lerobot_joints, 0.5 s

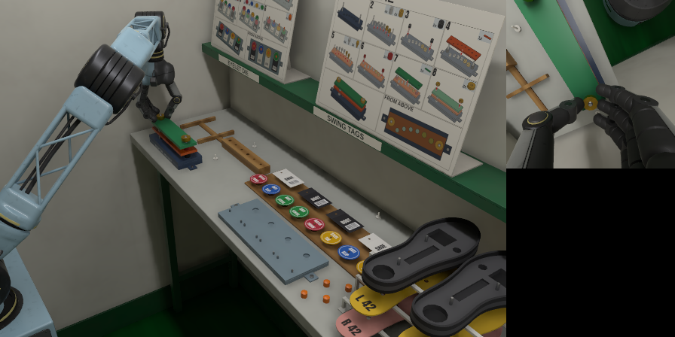R joints 2 45 64 73 -40 85 -90, 705 396 101, 0 0 -100, -84 55 0, 21, tips 0 -23 176, 30 17 176, 0 21 178, -30 17 176. Torso joints 258. Base. Camera 69 -1015 783, 50 70 -51, 81 -58 -1
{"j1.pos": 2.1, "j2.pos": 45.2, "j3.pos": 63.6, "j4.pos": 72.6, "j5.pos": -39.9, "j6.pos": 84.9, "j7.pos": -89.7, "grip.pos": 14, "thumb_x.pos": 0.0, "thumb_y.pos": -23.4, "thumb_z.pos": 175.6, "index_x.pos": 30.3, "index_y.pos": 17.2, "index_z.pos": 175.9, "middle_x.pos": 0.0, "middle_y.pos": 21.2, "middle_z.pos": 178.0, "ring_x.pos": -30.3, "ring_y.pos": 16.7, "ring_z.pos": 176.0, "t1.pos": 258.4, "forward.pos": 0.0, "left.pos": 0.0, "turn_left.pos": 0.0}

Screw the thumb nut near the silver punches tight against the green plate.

{"j1.pos": -2.1, "j2.pos": 40.4, "j3.pos": 52.7, "j4.pos": 72.7, "j5.pos": -31.6, "j6.pos": 81.2, "j7.pos": -41.9, "grip.pos": 4, "thumb_x.pos": 0.0, "thumb_y.pos": -13.2, "thumb_z.pos": 172.3, "index_x.pos": 30.3, "index_y.pos": 17.0, "index_z.pos": 175.9, "middle_x.pos": 0.0, "middle_y.pos": 15.4, "middle_z.pos": 176.4, "ring_x.pos": -30.3, "ring_y.pos": 16.5, "ring_z.pos": 176.1, "t1.pos": 257.9, "forward.pos": 0.0, "left.pos": 0.0, "turn_left.pos": 0.0}
